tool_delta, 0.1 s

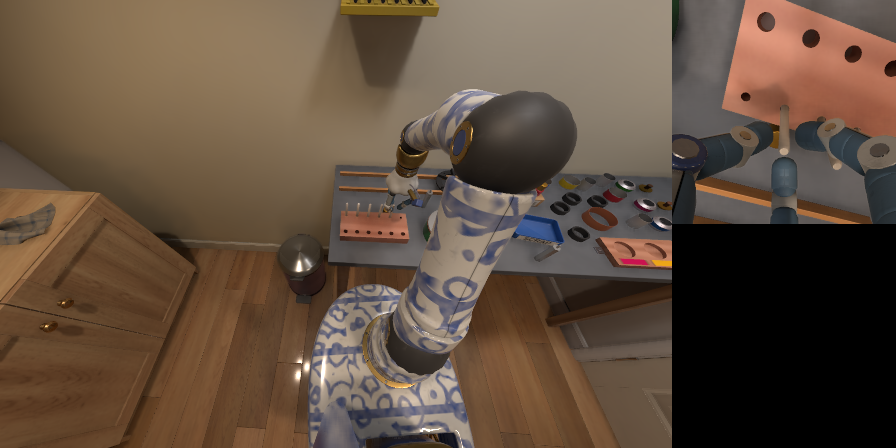R 190 570 461, 1 100 1, -97 1 25, 18, tips 0 -17 147, 15 9 146, -15 9 146. Base. Camera 672, 0 83 56, 100 0 0

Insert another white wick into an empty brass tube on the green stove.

R500500500500500500490t500505500i496497500m504498500 B500500500
